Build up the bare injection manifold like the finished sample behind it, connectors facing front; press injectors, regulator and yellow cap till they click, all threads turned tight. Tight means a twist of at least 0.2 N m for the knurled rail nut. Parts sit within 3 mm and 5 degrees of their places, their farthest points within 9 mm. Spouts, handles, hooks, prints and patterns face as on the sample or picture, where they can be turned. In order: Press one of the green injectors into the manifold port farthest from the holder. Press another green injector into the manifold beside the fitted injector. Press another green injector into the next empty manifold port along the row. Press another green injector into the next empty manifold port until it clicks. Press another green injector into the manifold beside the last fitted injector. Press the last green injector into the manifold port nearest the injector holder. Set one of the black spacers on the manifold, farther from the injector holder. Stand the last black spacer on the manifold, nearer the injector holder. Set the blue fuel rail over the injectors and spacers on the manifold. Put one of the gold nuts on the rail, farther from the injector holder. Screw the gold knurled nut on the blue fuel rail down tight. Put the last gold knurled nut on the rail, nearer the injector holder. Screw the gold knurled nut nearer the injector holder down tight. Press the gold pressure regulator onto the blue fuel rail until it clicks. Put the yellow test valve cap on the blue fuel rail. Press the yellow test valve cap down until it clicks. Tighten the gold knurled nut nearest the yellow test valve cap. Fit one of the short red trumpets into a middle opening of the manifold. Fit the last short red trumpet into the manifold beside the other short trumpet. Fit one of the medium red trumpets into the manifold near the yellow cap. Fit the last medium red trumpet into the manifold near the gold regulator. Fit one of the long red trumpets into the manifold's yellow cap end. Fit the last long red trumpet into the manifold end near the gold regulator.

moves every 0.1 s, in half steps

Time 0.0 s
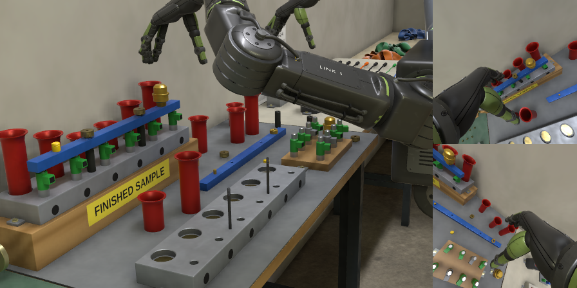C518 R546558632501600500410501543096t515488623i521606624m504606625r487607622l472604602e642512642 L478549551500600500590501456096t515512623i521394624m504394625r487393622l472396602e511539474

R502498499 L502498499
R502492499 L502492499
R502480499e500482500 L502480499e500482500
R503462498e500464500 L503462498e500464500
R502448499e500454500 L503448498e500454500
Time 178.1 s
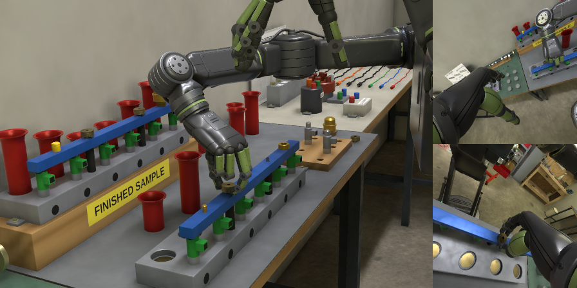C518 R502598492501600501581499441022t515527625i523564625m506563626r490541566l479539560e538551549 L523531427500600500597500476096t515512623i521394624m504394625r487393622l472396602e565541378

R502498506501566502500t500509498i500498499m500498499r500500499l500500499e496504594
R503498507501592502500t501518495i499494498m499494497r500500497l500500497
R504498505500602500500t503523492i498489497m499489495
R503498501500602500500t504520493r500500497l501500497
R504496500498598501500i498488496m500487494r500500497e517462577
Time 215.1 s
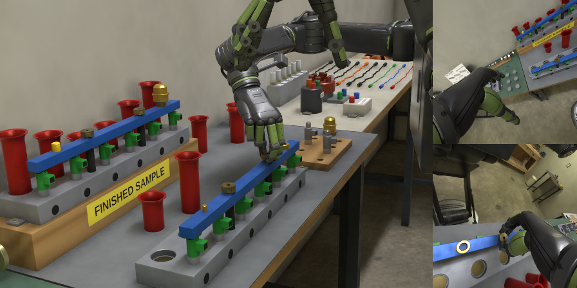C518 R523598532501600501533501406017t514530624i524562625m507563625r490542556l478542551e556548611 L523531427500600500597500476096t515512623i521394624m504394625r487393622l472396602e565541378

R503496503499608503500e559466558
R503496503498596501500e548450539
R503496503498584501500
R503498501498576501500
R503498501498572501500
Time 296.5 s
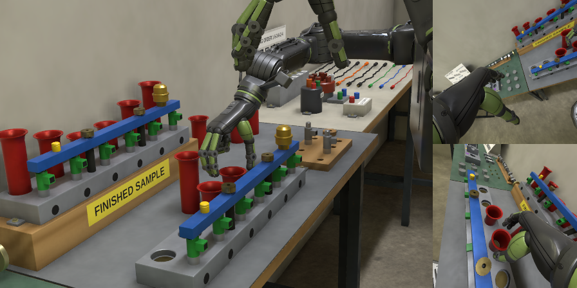C518 R505602529505598480412495454068t515505625i524588626m506589626r490540566l478539560e563556617 L522531427500600500597500476096t515512623i521394624m504394625r487393622l472396602e565542378

R495410541
R487416572503500501500e534452527
R482428597
R479440611504500500500
R480452618504500500500
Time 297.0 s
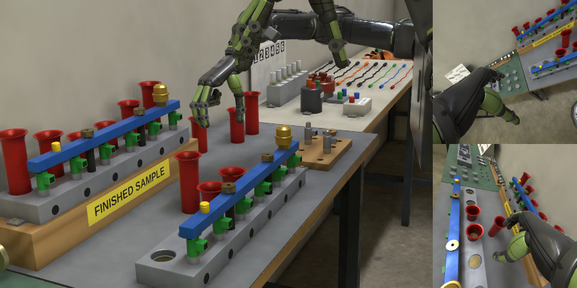C518 R500583552504598483412495453069t515505625i524589626m506589626r490540566l478539560e572546625 L523531427500600500597500476096t515512623i521394624m504394625r487393622l472396602e565541378

R480460618507500502500
R478464620507500502500
R478466620509500501500
R479468622510500503500e519490510
R477470623510498503500e510486505
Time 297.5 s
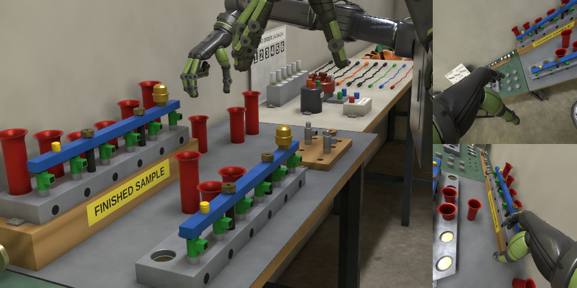C518 R493574584502599490412497453069t515505625i524589626m506589626r490540566l478539560e580545630 L522531427500600500597500476096t515512623i521394624m504394625r487393622l472396602e566541378

R479476622510498503500e503490501
R479484622509500501500e497494497
R477490623507500502500
R477506621507500502500
R478522618508500503500
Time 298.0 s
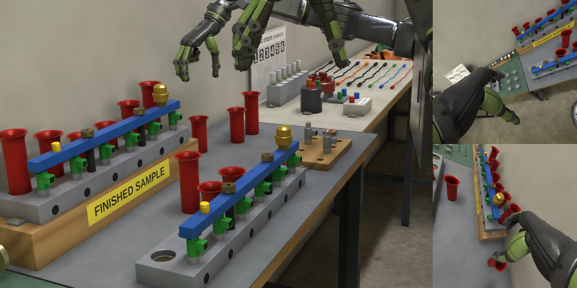C518 R486572617501600496412499452069t515505625i524589626m506589626r490540566l478539560e578543628 L523531427500600500597500476096t515512623i521394624m504394625r487393622l472396602e565542378

R480548609507500502500
R485572592507500502500
R490586562
R495586536
R498566516503500501500e499524496
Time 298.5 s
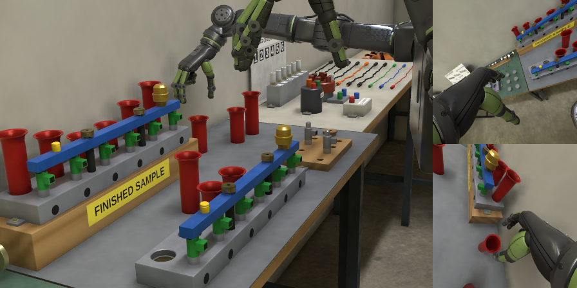C518 R482593635501600499412500452069t515505625i524589626m506589626r490540566l478539560e572550625 L522531427500600500597500476096t515512623i521394624m504394625r487393622l472396602e565542378

R500544506
R503522501
R502510499
hold
hold
hold
